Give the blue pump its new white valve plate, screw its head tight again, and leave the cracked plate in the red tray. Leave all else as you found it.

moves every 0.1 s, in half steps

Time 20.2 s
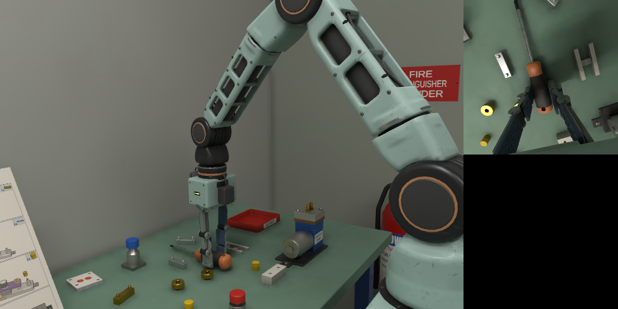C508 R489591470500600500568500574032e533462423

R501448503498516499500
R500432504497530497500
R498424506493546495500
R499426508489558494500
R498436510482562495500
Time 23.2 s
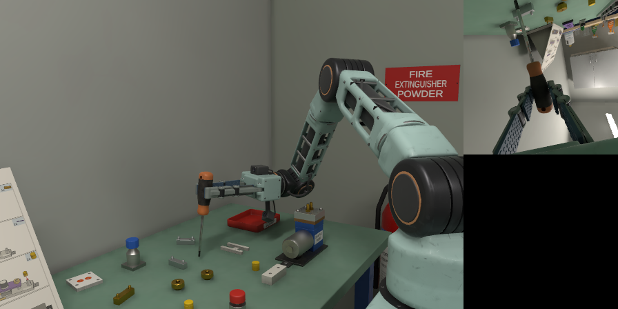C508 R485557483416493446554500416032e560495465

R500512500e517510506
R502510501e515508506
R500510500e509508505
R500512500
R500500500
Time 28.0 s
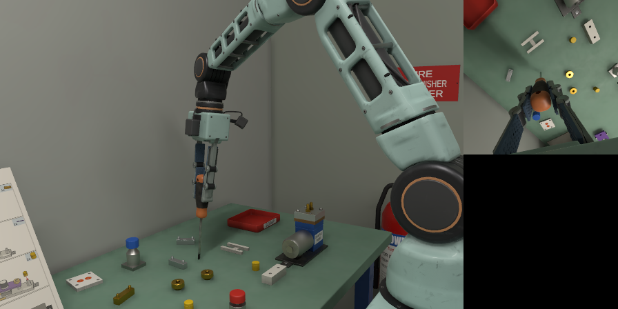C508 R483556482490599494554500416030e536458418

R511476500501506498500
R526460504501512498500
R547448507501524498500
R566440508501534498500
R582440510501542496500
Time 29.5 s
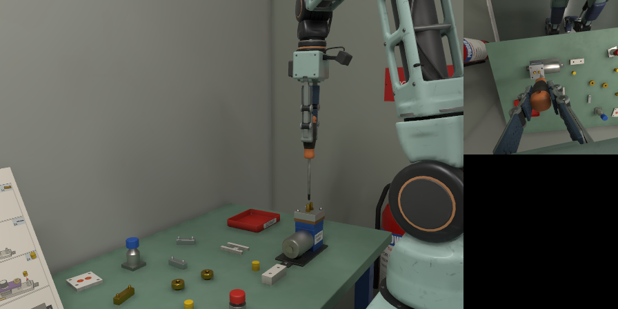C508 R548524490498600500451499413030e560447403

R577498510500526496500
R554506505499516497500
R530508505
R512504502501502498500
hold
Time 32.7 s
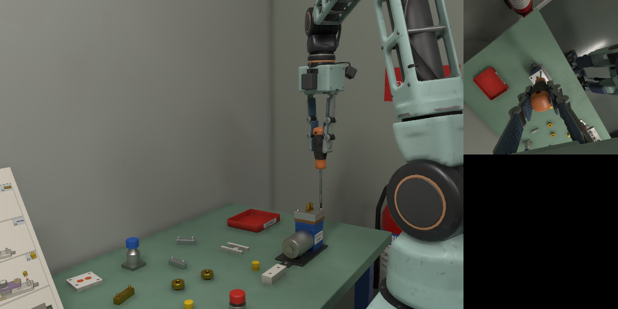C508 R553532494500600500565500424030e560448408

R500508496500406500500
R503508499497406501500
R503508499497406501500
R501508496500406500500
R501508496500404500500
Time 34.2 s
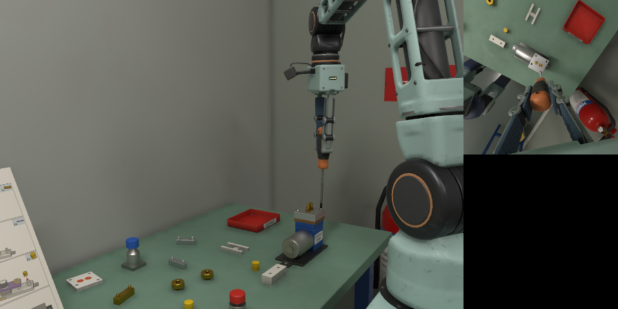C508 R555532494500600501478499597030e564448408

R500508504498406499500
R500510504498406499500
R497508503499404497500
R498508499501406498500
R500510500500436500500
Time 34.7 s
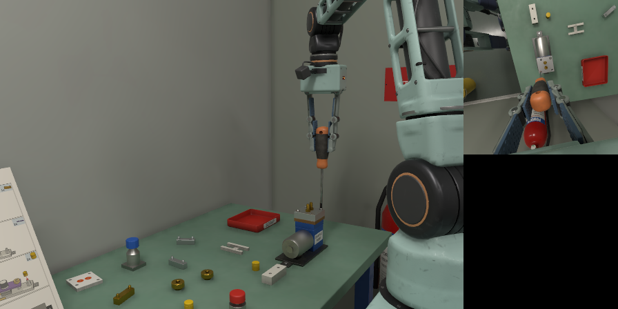C508 R554532495500600501412500548030e565448409

hold
R499510502498494499500
hold
R500508500
R500504500
R500498500500504500500
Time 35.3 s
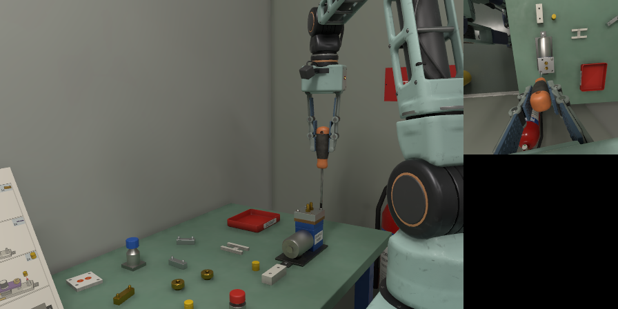C508 R555532495500600500410500543030e565448410

R501496498500540500500
R501494496500586500500
R502496494500612500500
R502500494500616500500
R500500496500616500500
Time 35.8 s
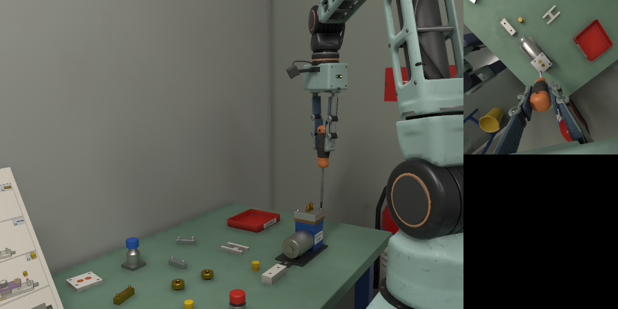C508 R555531494500600500464500593030e565448408

R499500497498618499500
R499500497498616499500
R497500497500616500500
R497500497500616500500
R494500498500618500500
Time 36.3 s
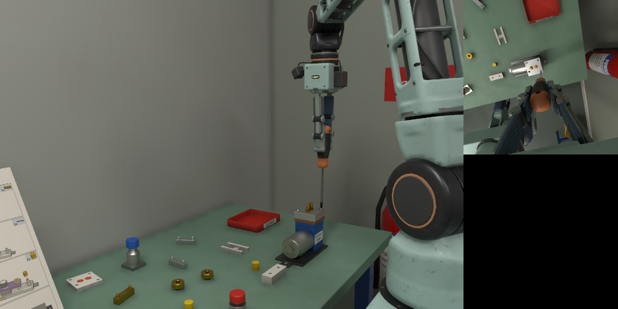C508 R554531493500600500568500574030e563448407

R494500500500616500500
R496500500500616500500
R496500499502618501500
R496500500502618501500
R495498502500618500500
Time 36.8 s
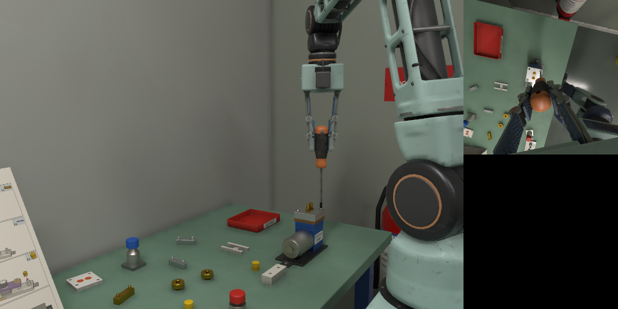C508 R553531493500600500596500472030e562448407

R499500504499618502500
R498500506500618500500
R500500504500616500500
R500500506500616500500
R501500503502616501500
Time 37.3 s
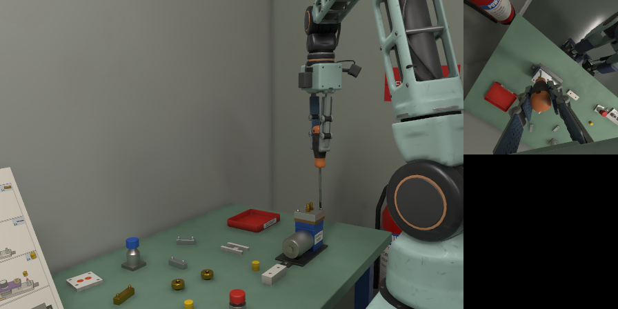C508 R553531494500600499518500402030e559449409

R500502500503618499500
R503504503500610500500
R501506503500536500500
R498508499500444500500
R497506497500396500500
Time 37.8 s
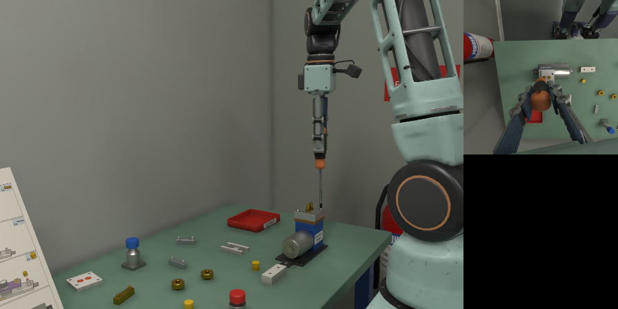C508 R553532495500600500471500404030e558449409

R500506496499384502500
R499506497497378501500
R497506497498380499500
R500506494500380500500
R504506495499380502500
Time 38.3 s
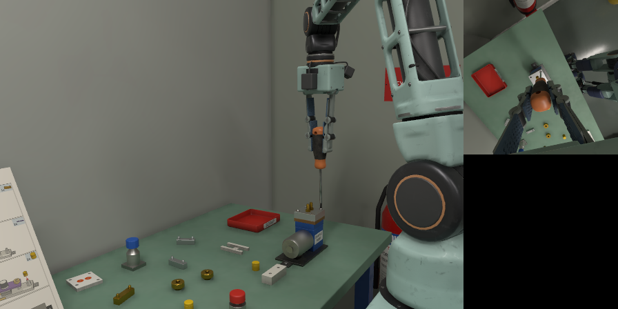C508 R553532494501600501572500430030e561448408

R503506499497380501500
R503506499498380499500
R502506501498380499500
R503506497500378500500
R503506499500380500500
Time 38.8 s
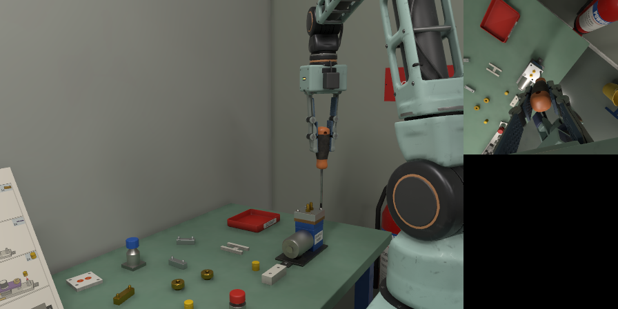C508 R554532493500600500594500534030e563448407

R501506503498382499500
R501506503498378499500
R501506503498378499500
R502508501500382500500
R502508501500382500500
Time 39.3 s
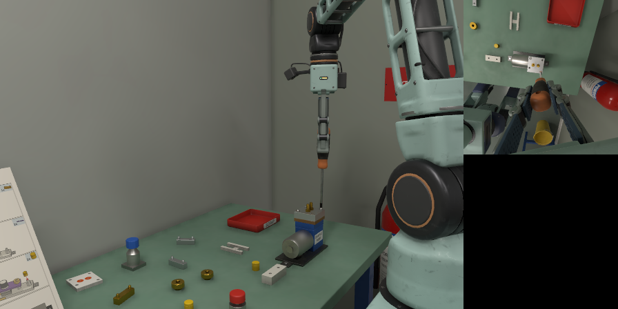C508 R554532494500600500512499599030e564448408

R499508504498380499500
R499508504498380499500
R499508504498380499500
R501508503499382502500
R501508503499420502500
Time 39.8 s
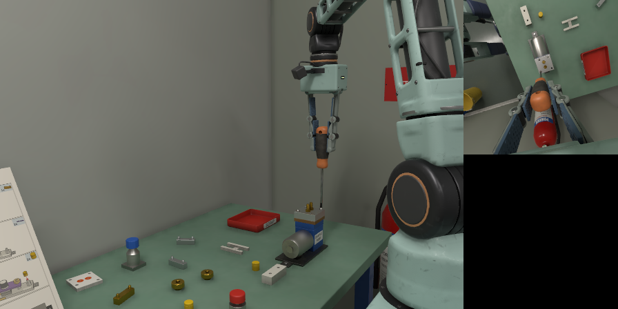C508 R554532495500600500423500564030e565448409

R500508500500466500500
hold
hold
R500502500
R499496502498506499500
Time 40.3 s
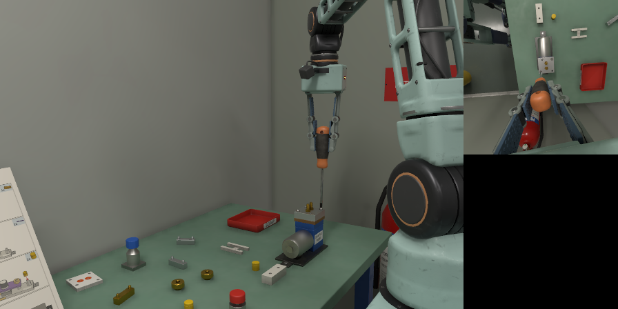C508 R554532495500600501410500543030e565448409

R501496498500548500500
R503496497500592500500
R501496496500612500500
R501500496500616500500
R500500496500616500500
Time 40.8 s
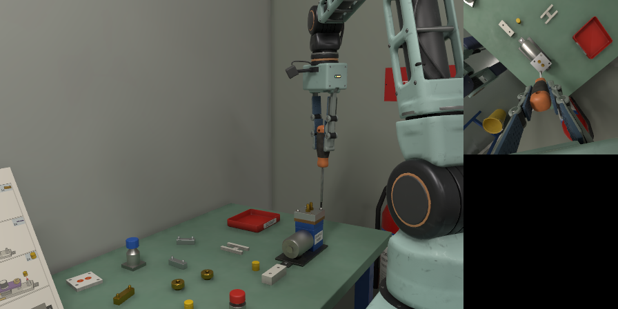C508 R555531494500600500458500591030e565448408

R500498496500618500500
R498500495500618500500
R495500496500616500500
R497500497500618500500
R494500498500618500500
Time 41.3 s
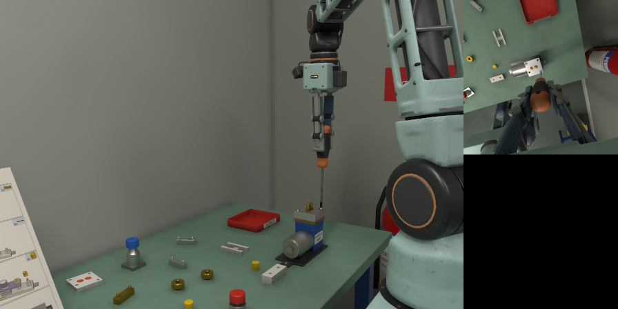C508 R554531493500600500571500571030e563448407

R496500500500618500500
R496500500500618500500
R498500499501618503500
R496500500502616501500
R495500502500616500500
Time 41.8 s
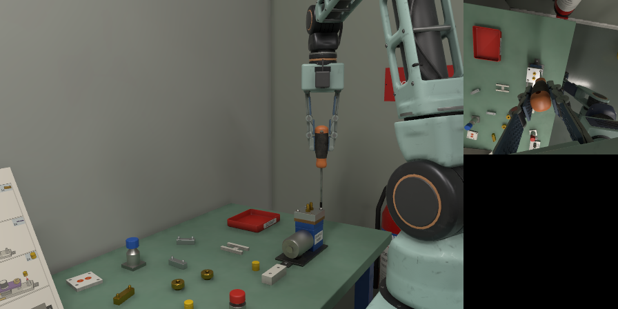C508 R553531493500600500595500467030e562448407

R494500504500616500500
R498500506500618500500
R502498505501616503500
R502500505501616503500
R501500503502618501500
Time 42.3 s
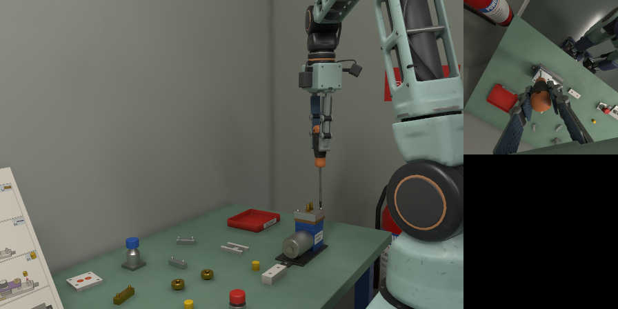C508 R553531494499600500513500401030e560448408

R499502504501616498500
R503506503500600500500
R499508502500518500500
R497506497500430500500
R497506497500388500500
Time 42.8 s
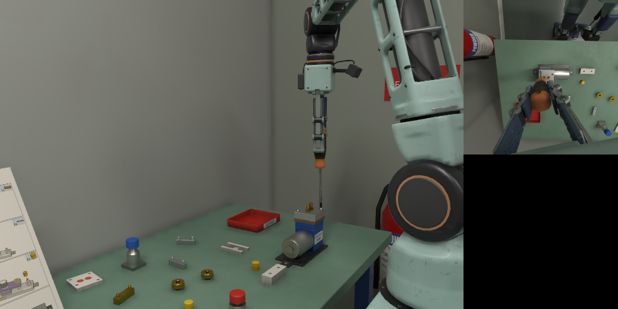C508 R553532495501600500465500406030e559449408

R500506496499382502500
R499506497497378501500
R497506497498378499500
R500506494500380500500
R504506495499380502500
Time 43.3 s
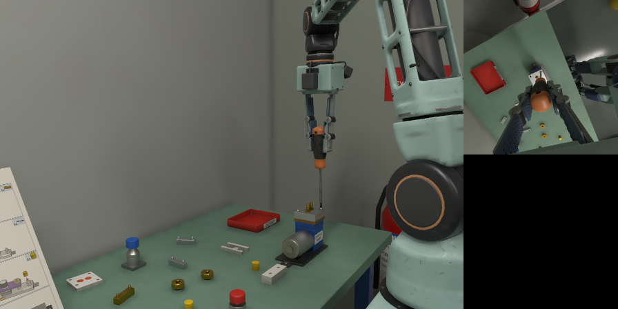C508 R553532494501600501576500435030e561448407

R503506499497380501500
R503506499498378499500
R502506501498378499500
R506506500499380502500
R503506499500380500500
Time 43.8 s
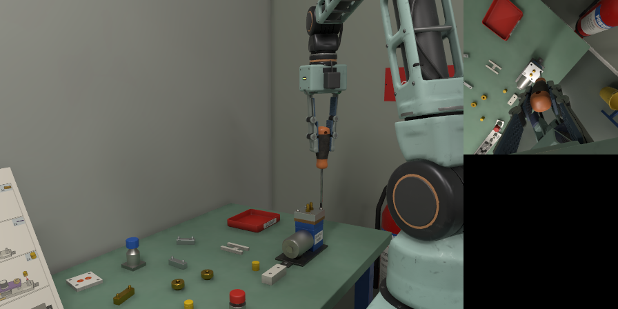C508 R554532493500600500592500539030e563448408

R503506499500378500500
R501506503498378499500
R501508503498378499500
R502508501500378500500
R501508503500380500500
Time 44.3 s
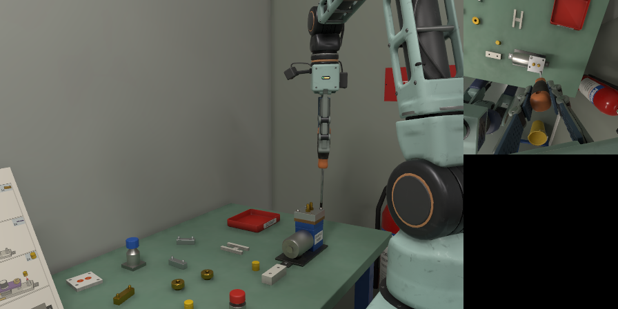C508 R555531494500600501505499600030e564448408

R500508504498378499500
R500508506498378499500
R499508504500378500500
R499508504500388500500
R499508502500428500500
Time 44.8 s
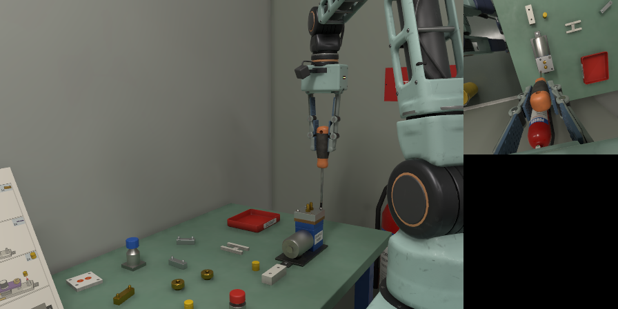C508 R555531495500600500413500549030e565448409

R500508500500472500500
hold
hold
R500502500
R500496500500508500500
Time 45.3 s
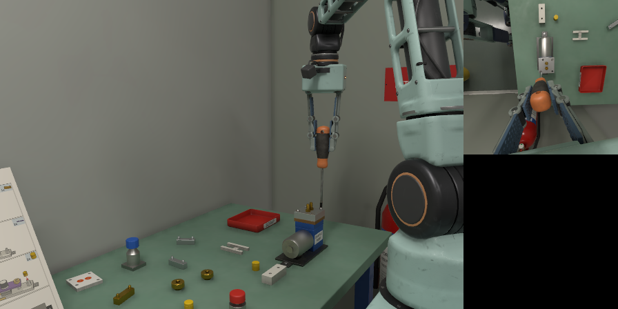C508 R555531495500600500408499539030e565448409

R503496499500548500500
R503496497500592500500
R502498494500612500500
R500498496498618499500
R499500497498616499500
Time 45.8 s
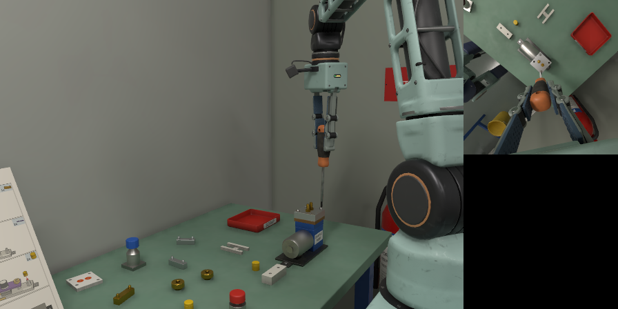C508 R555531494500600500464500593030e565448408

R500500496500618500500
R498500495500618500500
R496498494500618500500
R495500496500618500500
R494500498500616500500
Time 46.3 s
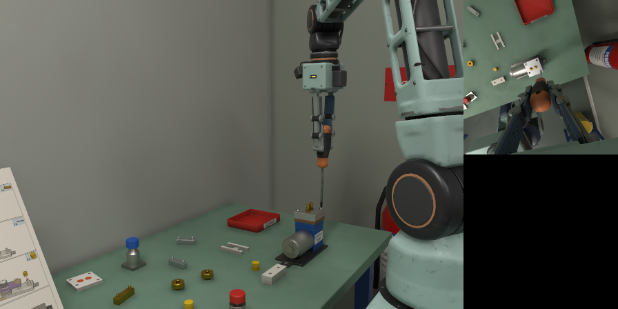C508 R554531493500600500575500566030e564448407

R496500500500618500500
R495500502500618500500
R495500502500618500500
R496500499502616501500
R496500500502618501500
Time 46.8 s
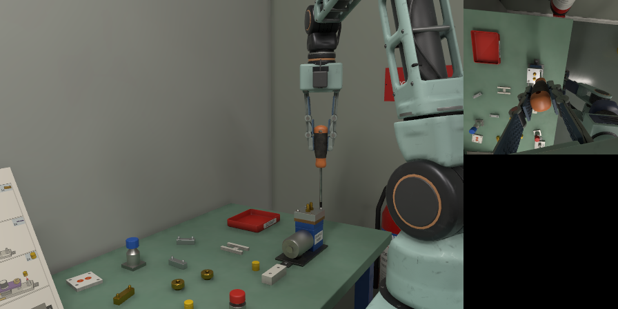C508 R553531493500600500592500462030e562448407

R499498504499616502500
R500500506499618502500
R498500506500618500500
R496498505501616498500
R500500504500618500500
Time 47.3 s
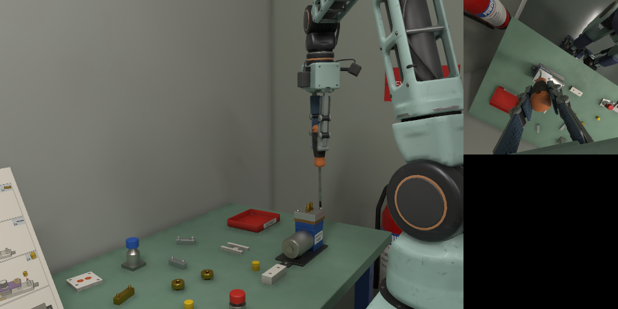C508 R552531494500600500517500402030e560448409

R503504503502616501500
R504506501502602501500
R500506500500520500500
R497508497500432500500
R498506495500388500500
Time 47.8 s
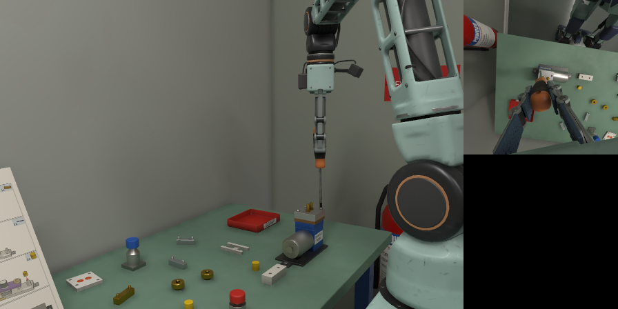C508 R553532494500600501490501400030e559448408

R500506496499380502500
R501506498497382501500
R497506497498380499500
R500506494500378500500
R504506495499378502500
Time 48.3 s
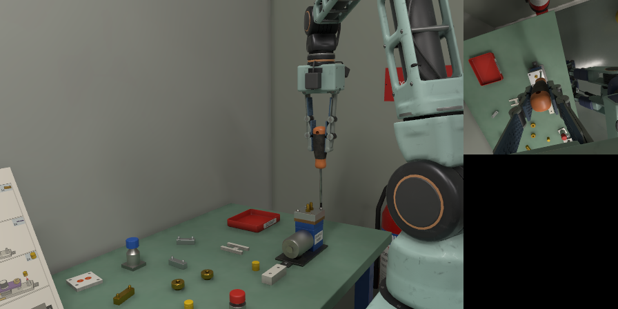C508 R553531493500600501585500448030e561448407

R504506500497380501500
R503506499498380499500
R502506501498378499500
R503506499500378500500
R502506501498380499500
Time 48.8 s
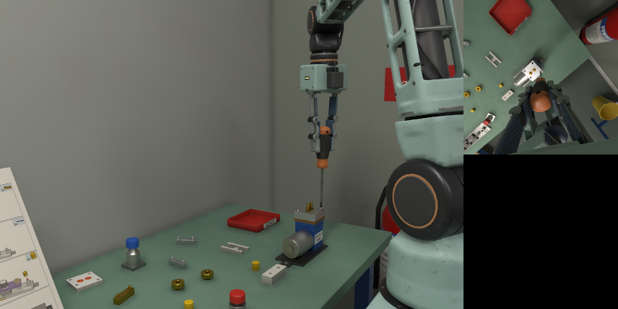C508 R554531493500600500590500544030e563448407

R501506503498380499500
R501508503498380499500
R502508501500378500500
R504508501499380502500
R502508505497380501500
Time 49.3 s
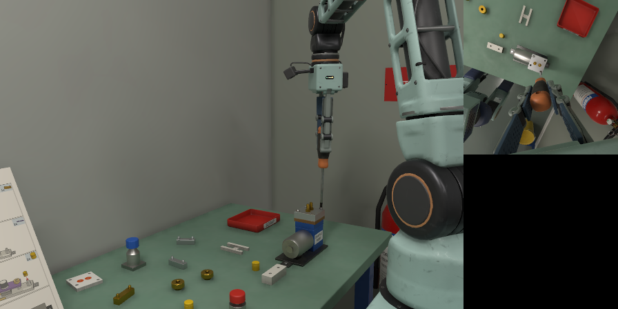C508 R555531494500600501489499599030e564448408

R500508504498378499500
R501508503500380500500
R499508502500382500500
R499508504500388500500
R497508503499428497500
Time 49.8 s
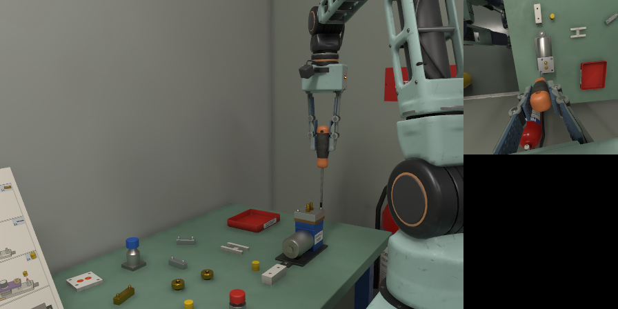C508 R555531495499600500411499545030e565448409

R497508501
R500508500500494500500
hold
R502508501
hold
R500502500
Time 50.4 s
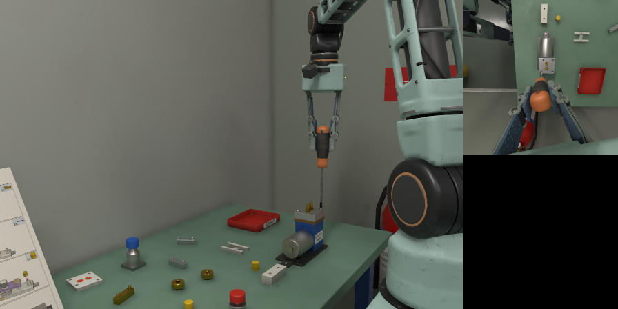C508 R554531495500600500406500535030e565448410

R502496501500506500500
R503496499500548500500
R503496497500594500500
R502498494500614500500
R500498494500616500500
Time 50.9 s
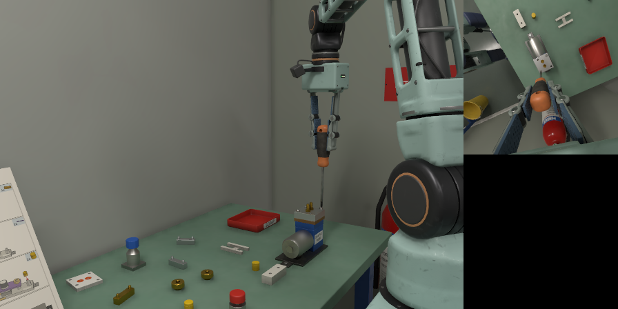C508 R555531495500600500432500574030e565448408

R501498498498618499500
R499500497498616499500
R498502495500616500500
R498500495500616500500
R496498494500618500500
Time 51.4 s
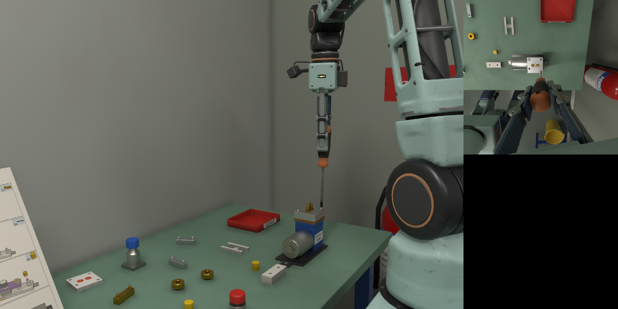C508 R555531493500600500546500589030e564448408

R495500496500616500500
R494500498500618500500
R494500500500616500500
R495500502500618500500
R495500502500618500500
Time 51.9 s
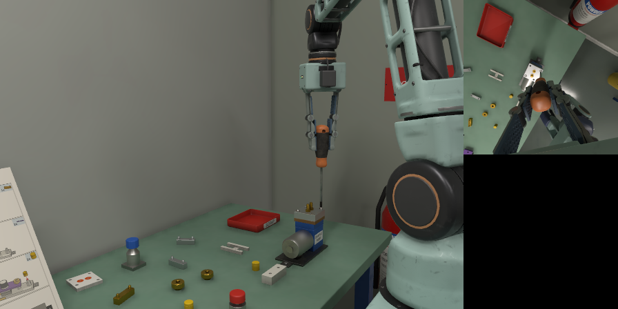C508 R553531493500600500600500509030e562448407

R496500500502616501500
R497500503502618501500
R499498502501618503500
R500500506499618502500
R500500506500620500500
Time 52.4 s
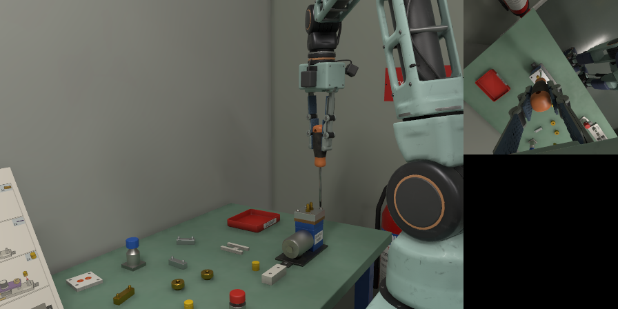C508 R553531494500600500544500410030e561448408

R500500506500620500500
R500502504500616500500
R502506505500602500500
R499508502500518500500
R497506497500430500500
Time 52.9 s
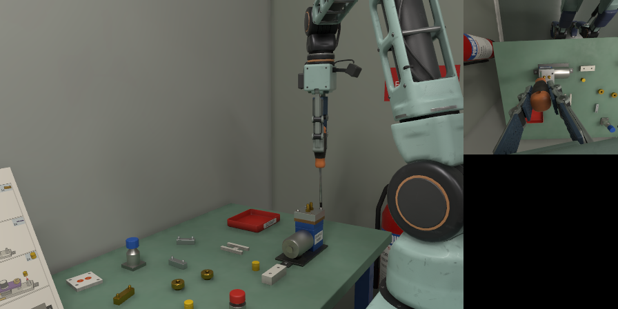C508 R553531495500600500466500406030e558449409

R496506494500390500500
R500506496499382502500
R500506494499380502500
R502506494499380502500
R500506496498378499500
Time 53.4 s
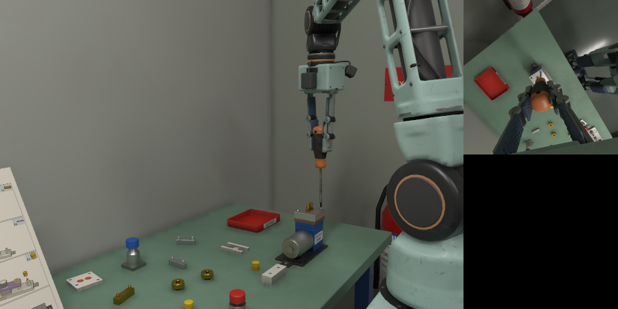C508 R553531494500600501566501425030e561448407

R501506496498378499500
R504506500497378501500
R504506500497378501500
R502506501498380499500
R503506499500378500500
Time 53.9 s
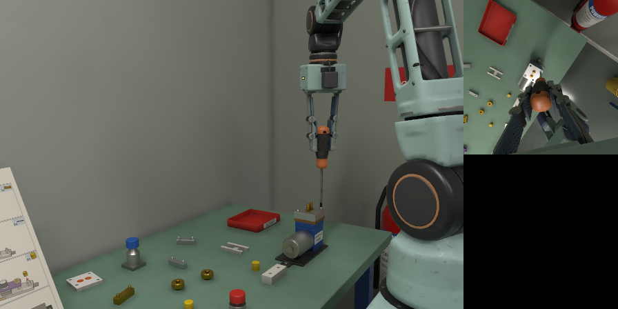C508 R554531493500600500599500516030e563448408

R503506499500380500500
R504506500500378500500
R501508503498376499500
R501508503498378499500
R500508504498380499500
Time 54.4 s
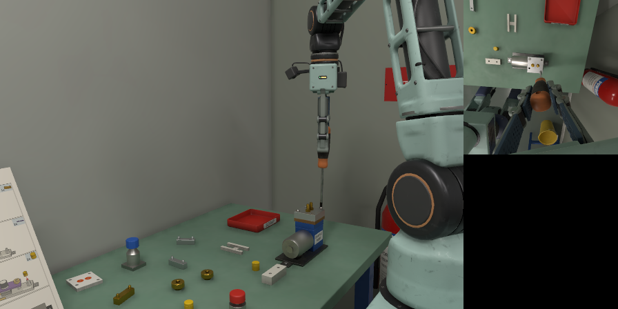C508 R555531494500600501518499598030e564448408

R499508504498380499500
R501508503500378500500
R503508503499378502500
R500508506497378501500
R497508507498386499500
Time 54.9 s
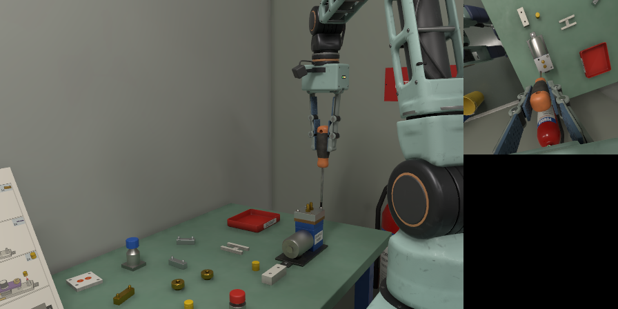C508 R555531495499600500420500559030e565448410

R496508500501426498500
hold
hold
hold
R499502502
